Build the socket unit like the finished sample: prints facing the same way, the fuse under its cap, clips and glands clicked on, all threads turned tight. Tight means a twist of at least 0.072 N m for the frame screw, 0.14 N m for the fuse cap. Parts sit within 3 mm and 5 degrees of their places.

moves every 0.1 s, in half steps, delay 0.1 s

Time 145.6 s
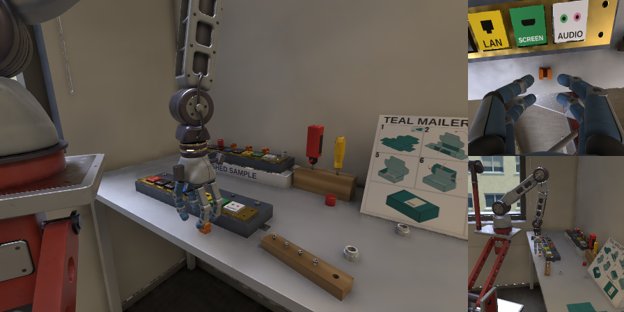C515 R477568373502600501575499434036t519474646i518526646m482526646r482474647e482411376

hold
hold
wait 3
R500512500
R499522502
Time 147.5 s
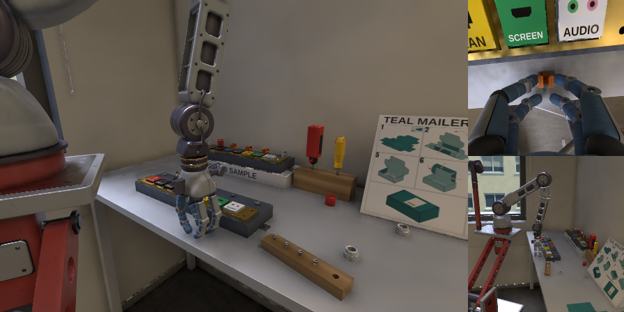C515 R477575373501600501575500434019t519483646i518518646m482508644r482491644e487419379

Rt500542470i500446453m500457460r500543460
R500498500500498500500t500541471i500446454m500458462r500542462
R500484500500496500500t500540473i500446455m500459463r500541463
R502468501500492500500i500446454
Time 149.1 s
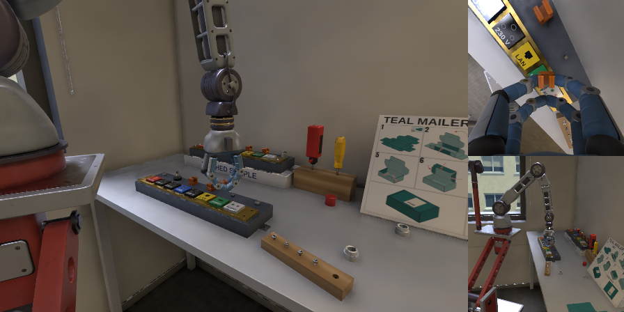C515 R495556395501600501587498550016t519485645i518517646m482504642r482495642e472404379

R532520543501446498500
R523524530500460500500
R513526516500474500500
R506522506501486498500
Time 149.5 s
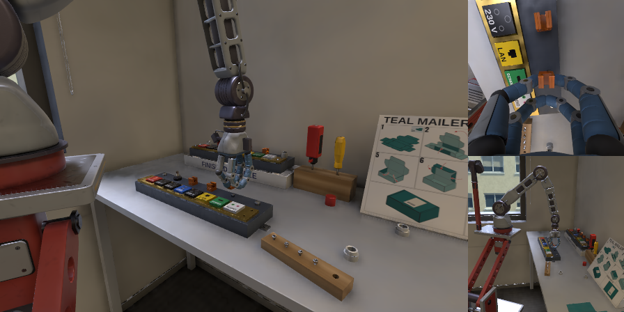C515 R501560404501600501563499577016t519485645i518517646m482504642r482495642e475410383

R502512501
hold
hold
hold
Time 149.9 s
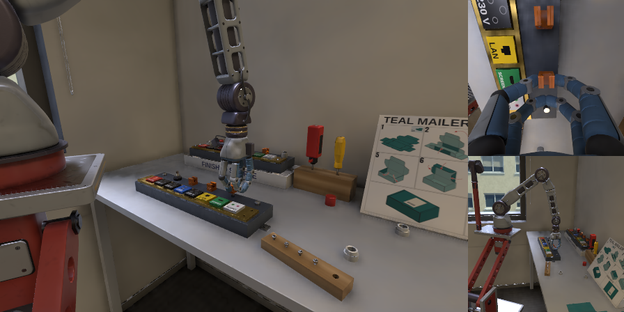C515 R501562404502600501560498580016t519485645i518517646m482504642r482495642e476411384

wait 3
R500500500499498502500
R500502500499496502500
R500506500499496502500
R498510499
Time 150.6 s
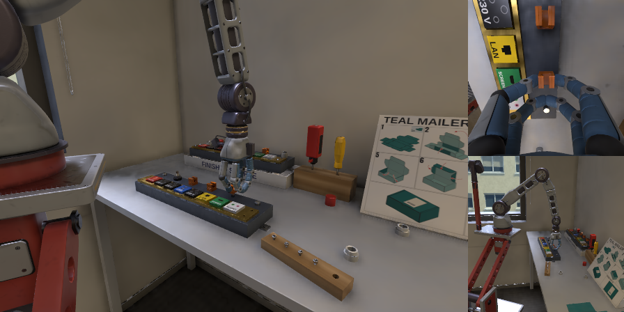C515 R501563404501600501559499581016t519485645i518517646m482504642r482495642e476411384

R500510500
R500510500
R500510500
R500510500
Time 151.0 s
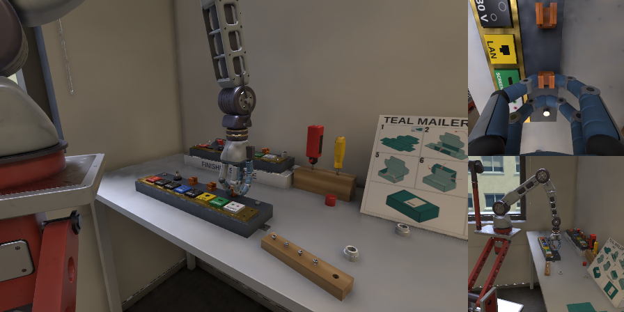C515 R501565404501600501559499581016t519485645i518517646m482504642r482495642e477413385

R500510500
Rt499539473i501445453
hold
hold
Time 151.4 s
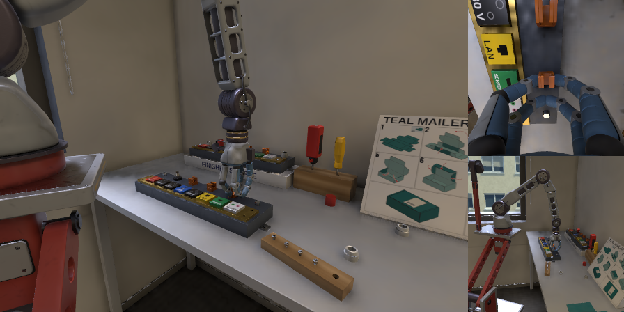C515 R501566404501600501559499581016t518485645i518517646m482504642r482495642e478414385

R500508500t500540472i501444451m500458461r500543460
R500514500t500541471i501444449m500457459r500543459
R500520500
R498522499
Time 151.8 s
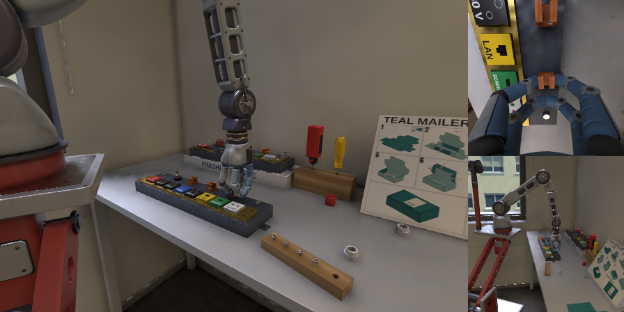C515 R501567404501600501559499581016t518485645i518517645m482504642r482496642e478415386

R498522499t501541471i500445453
hold
hold
R499508502
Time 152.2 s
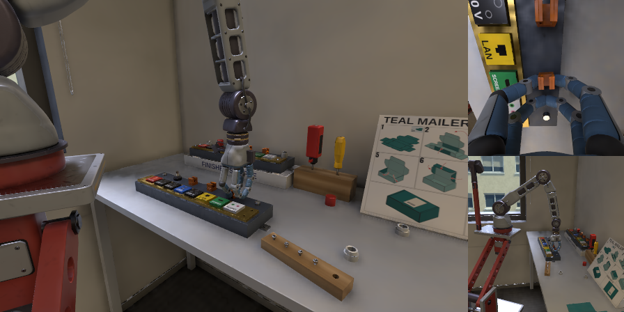C515 R501567404500600502558499581016t519485644i518517644m482504642r482496642e479415385

R500496500t500533481i500453469m500464472r500536472
R500496500t500512495i500481493m500486493r500514493
Rt500500499i500499500m500499500r500501500
Ri500500499m500500499r500500499
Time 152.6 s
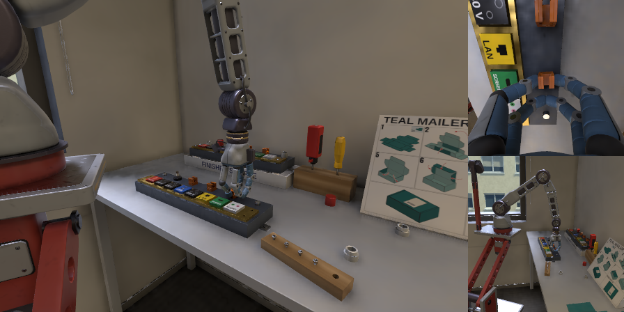C515 R501566404501600501558499581019t519483645i518518646m482505643r482494643e478414385

Rt500500499i500500499m500500499r500500499
hold
Rt500498500i500501500m500501500r500499500
Rt500497500i500502500m500502500r500498500
hold
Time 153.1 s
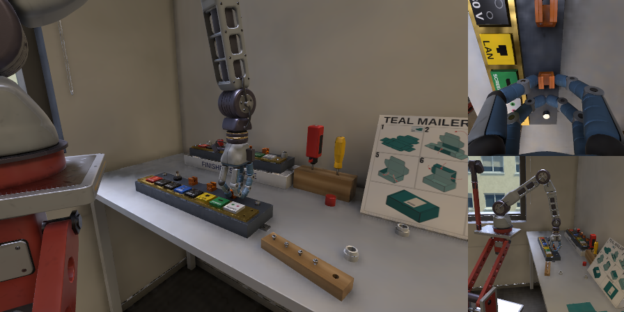C515 R501566404501600501559499581023t519481644i518521645m482507643r482492643e478414386

Rt500499500
R500496500t500499501m500508502r500492502
R500484500t500498502i500501501m500512503r500488503
R500470500t500499502m500511503r500489503
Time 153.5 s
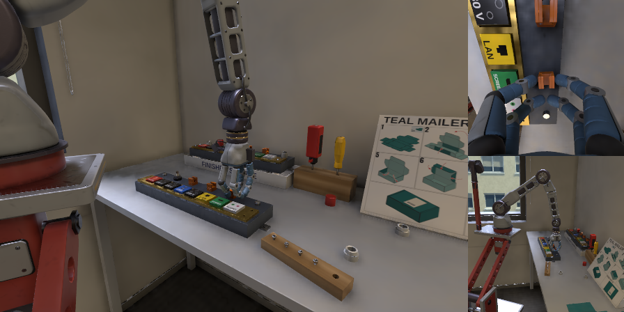C515 R501566404501600501559499581027t519479645i518522645m482512644r482487644e477413385

R509464501500494500500m500508502r500493502
R525466502500486500500r500496501
R559472505500474500500t500499500
R588476508500462500500
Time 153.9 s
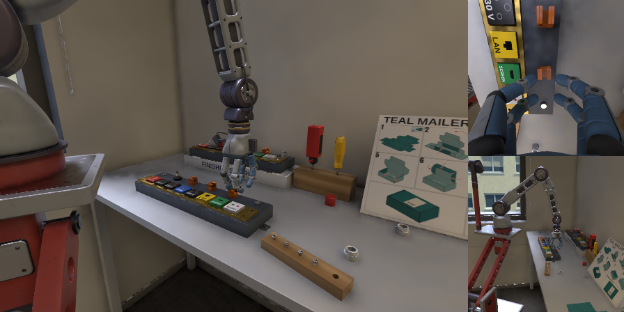C515 R505559404501600501552499585029t519478647i518523646m482522646r482478646e476409381

R608484511500452500500
R617490512500444500500
R622496511498440499500
R622500511499438497500
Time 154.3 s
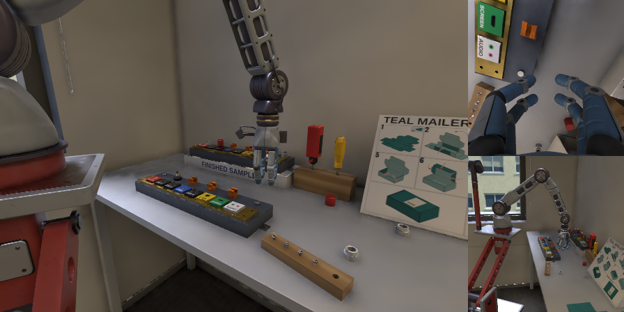C515 R528555407500600501518499598030t519477646i518523646m482522646r482478646e485416378

R621506513501438498500
R621512513501440498500
R618520511501442498500
R609526510501448498500
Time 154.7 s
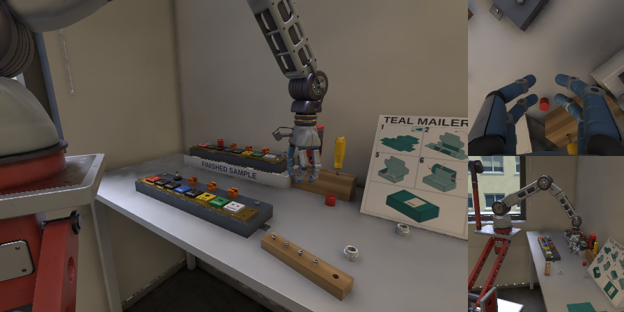C515 R554557410501600501473499596030t519477646i518523646m482522646r482478646e496431377

R587534510499458497500
R562538508499470497500
R534534503501482498500
R513526502501492498500
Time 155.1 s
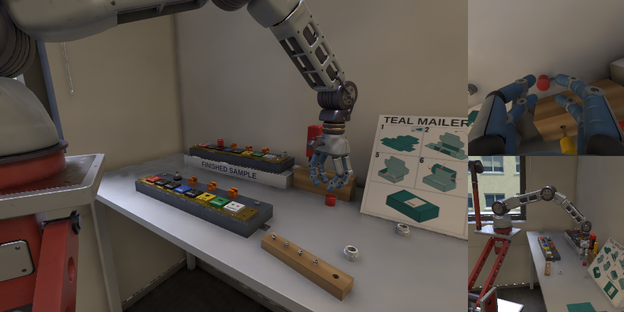C515 R571564411501600501448500585030t519477646i518523646m482522646r482478646e502447377

R502514501
hold
R500498500500500500500
hold
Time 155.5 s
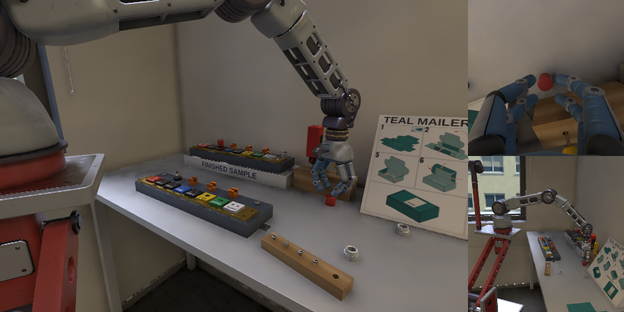C515 R572567411501600501446500584030t519477646i518523646m482522646r482478646e503448377

R500500500
hold
hold
R500514500
R503526499
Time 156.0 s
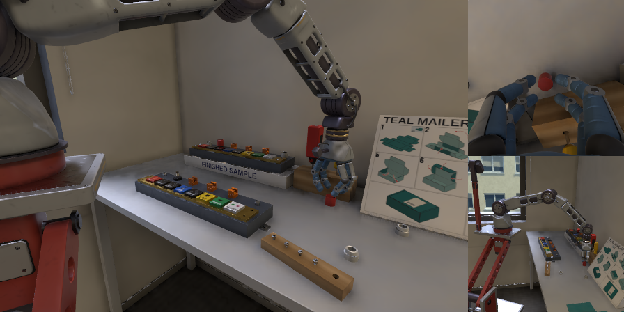C515 R572567411501600501446500584030t519477646i518523646m482522646r482478646e503449377

R503534499
R501534498
R500526500
R500516500t500501500i500499500m500499500r500501500
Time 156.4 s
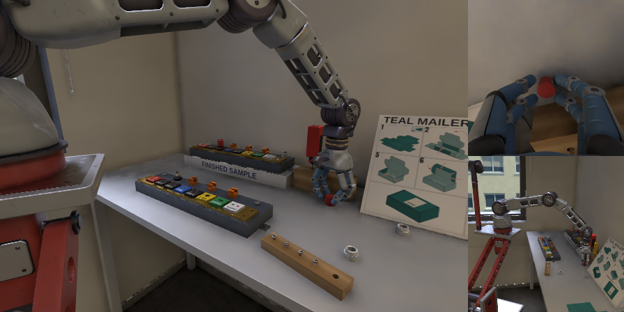C515 R572574411501600501446500584030t519477646i518523646m482522646r482478646e504454378

R500506500t500505500i500496500m500496500r500504500
Ri500496500
Rt500505500i500496500m500496500r500504500
Rt500505500i500496500m500496500r500504500
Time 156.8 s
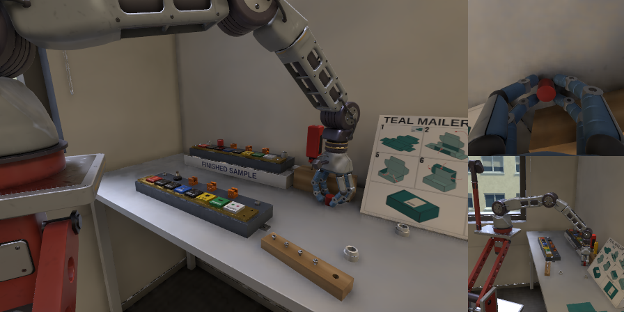C515 R572575411501600501446500584021t519482646i518519646m482518646r482481646e504455378

Rt500505500i500496500m500496500r500504500
Rt500505500i500496500m500496500r500504500
Rt500505500i500496500m500496500r500504500
Rt500505500i500496500m500496500r500504500
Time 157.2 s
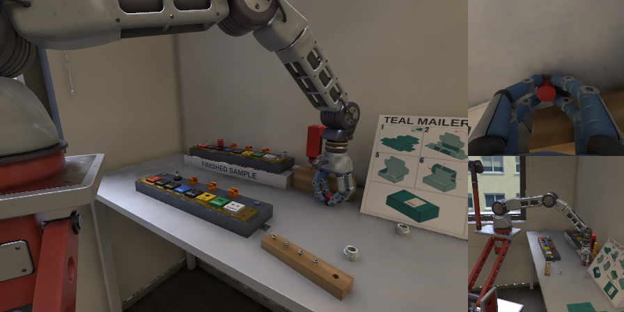C515 R572575411501600501446500584010t519488646i518514646m482514646r482486646e504455378

Rt500505500i500496500m500496500r500504500
Rt500499500i500495500m500501500r500504500
Ri500501500r500505500
Rt500505498i500495498m500494498r500505498
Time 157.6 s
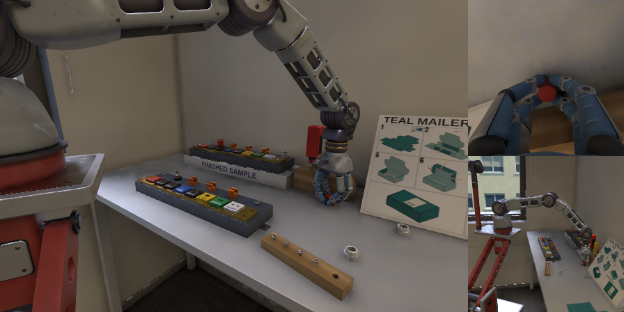C515 R572575411501600501446500584007t519489647i518512647m482514647r482489647e504455378

Rt500511496i500488495m500486495r500511495
R500498500t500512496i500486494m500484494r500512494
R499484502500498500500
R496464502500494500500t499507497
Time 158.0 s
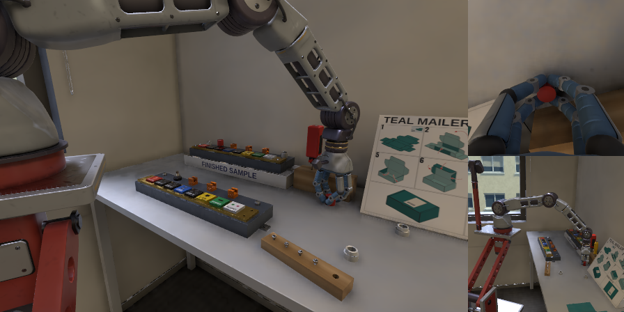C515 R572574411501600501445500584000t519495646i518509646m482509645r482491646e504454378

R479446506500484500500m500489495
R456440512500474500500
R426440521498464499500
R403448527498456499500
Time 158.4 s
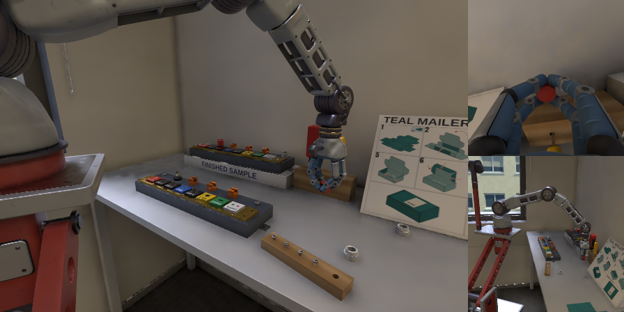C515 R563562414502600501431501573000t519495646i518509646m482509645r482491646e498439379

R388458531500452500500
R386466530499448502500t499507496i500488494m500488494r500512494
R384474531499446502500
R382478532499444502500t499506497i500489495m500490496r500510495
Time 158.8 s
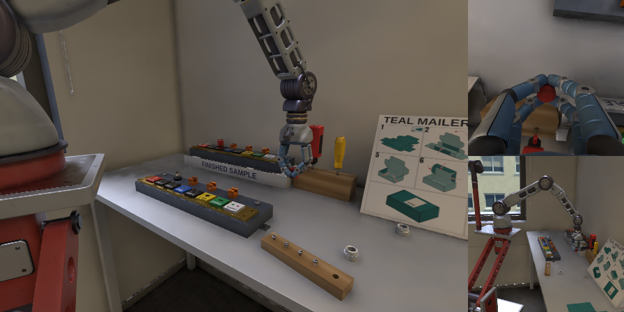C515 R539554420502600501409501542000t519495645i518509645m482508645r482492645e486422384

R382482532499444502500
R382486532500444500500
R381490531500442500500
R381490531499442502500
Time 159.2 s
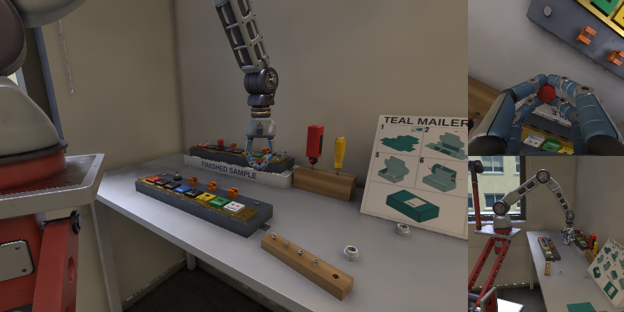C515 R513551427502600501400502500000t519495645i518509645m482508645r482492645e472412389

R382492532499442502500
R382496532500442500500
R380498533500444500500
R380500533499446502500
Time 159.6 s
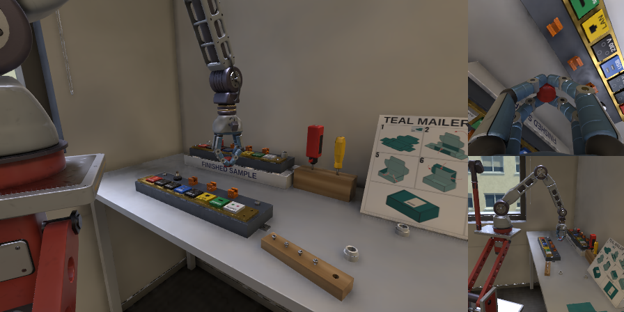C515 R487550434502600501409502459000t519495645i518509645m482508645r482492645e458406396

R382502532499446502500
R382506532502448501500t499507497i500488495m500489495r500511495
R386508530502454501500t499506497i500489496m500490496
R395512529499458502500
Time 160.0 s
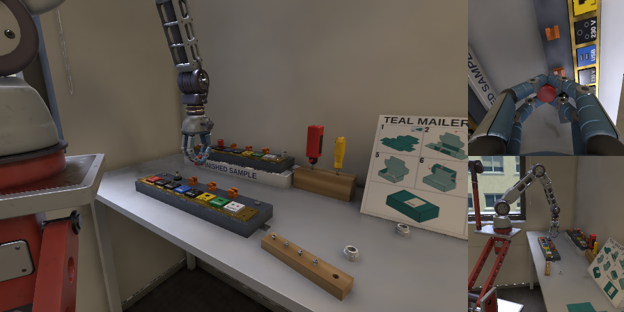C515 R462551441501600502431502428000t519495645i518509645m482508645r482492645e444404402

R414516525499466502500t499508496i500487494m500488495r500512494
R437520518500476500500t499506497i500489495m500490496r500510496
R465520510500486500500
R483520503
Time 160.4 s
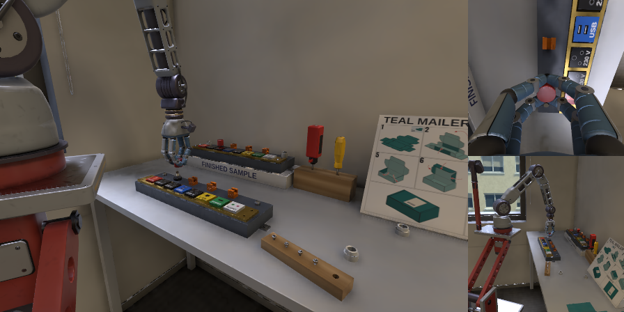C515 R448555444501600501446501416000t519495645i518508646m482508645r482492645e435406408

R497512501
R500504500502500501500
hold
hold
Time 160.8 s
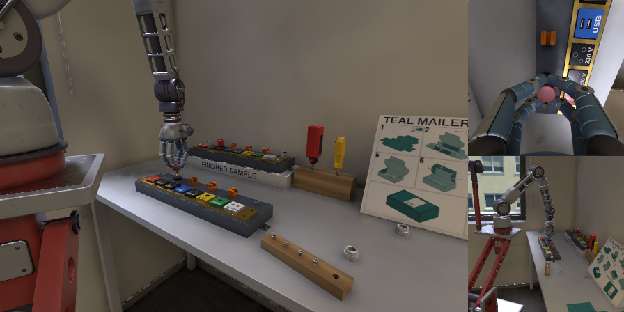C515 R447557444501600501447502415000t519495645i518508645m482508645r482492645e435407409

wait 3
R502500501
R504502501
R504506498
R501508498
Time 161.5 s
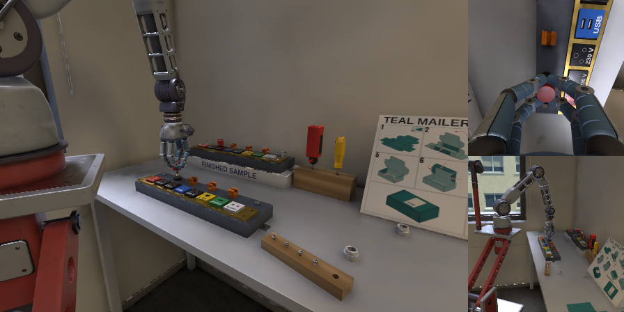C515 R448557445501600501447502415000t519495645i518508645m482508645r482492645e436408409

R500510500
R500510500
R500510500
R500510500
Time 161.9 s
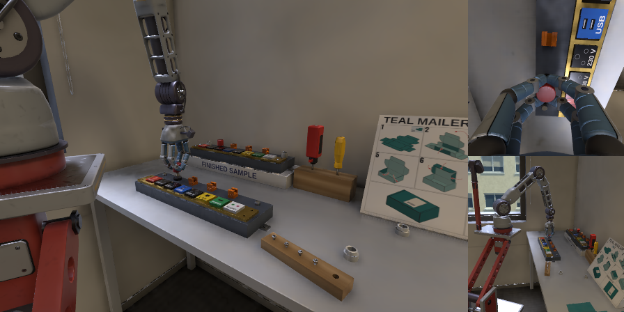C515 R448559444501600501447502415000t519495645i518508645m482508645r482492645e436409410

R500512500
R500510500
R500510500
R500510500
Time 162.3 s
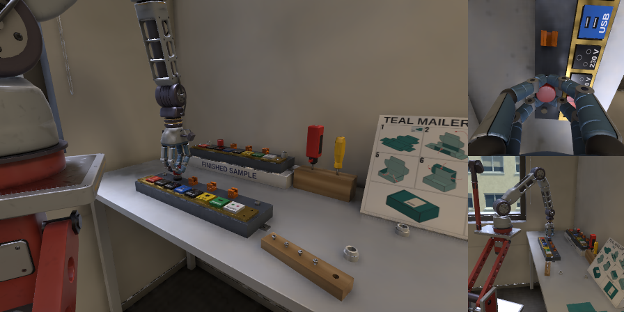C515 R448561444501600502447502415000t519495645i518508645m482508645r482492645e437411411

R500508500
R500504500
hold
Rt499507497i500489495m500489495r500512495
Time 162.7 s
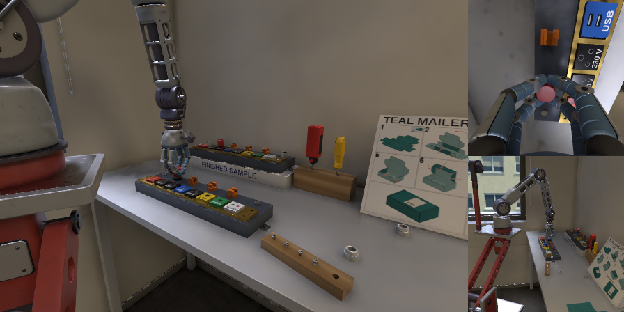C515 R448563445501600501447502415000t519495645i518508645m482508645r482492645e437412412

Rt499509495i500486493m500487493r500515493
hold
hold
Rr500514493
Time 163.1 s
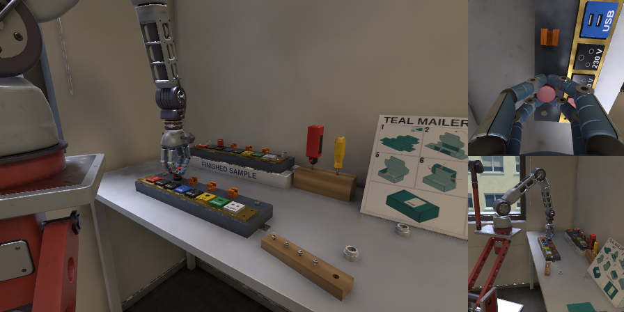C515 R448563445501600501447502415000t520495645i518508645m482508645r482492645e437412412

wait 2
R501500498500546500500t499510495i500484492m500485493r500516492
R501500498500594500500
R499500497499612502500
R499500497499614502500
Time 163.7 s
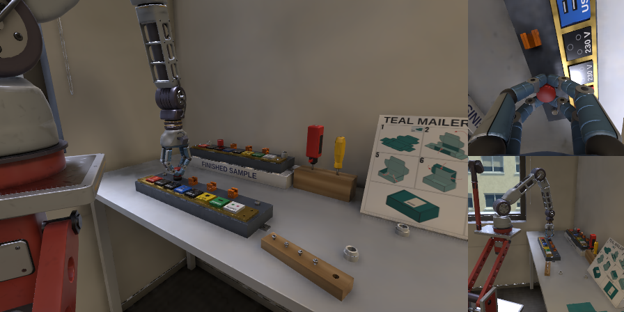C515 R448563444501600501411501454000t520496645i518508645m482507645r482492645e437412412

R499500497500614500500
R499500497500614500500
R498500499500614500500
R498500499500614500500
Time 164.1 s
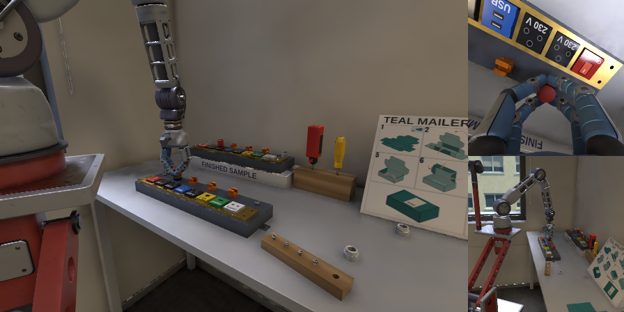C515 R448563444501600501406500535000t520496645i518508645m482507645r482492645e437412412

R498500499502614501500
R500500500501614503500
R500500500499614502500
R500500500500614500500
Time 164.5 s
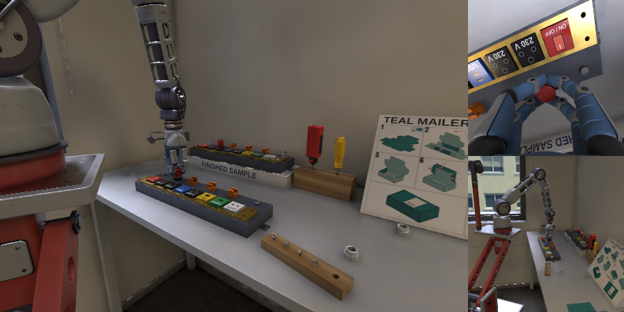C515 R447563445501600501464499593000t520496645i518508645m482508645r482492645e437412412

R499500502500612500500
R499500502502612501500
R499500502502614501500
R499498502502614501500
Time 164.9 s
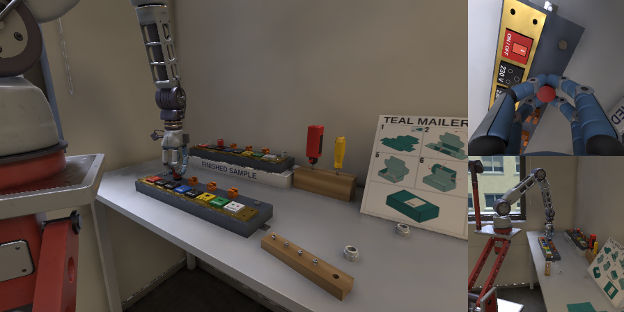C515 R447563445501600501545499589000t520496645i518508645m482507645r482492645e437412412

R499498502500614500500
R501500503500614500500
R502500501502614501500
R502498501502614501500
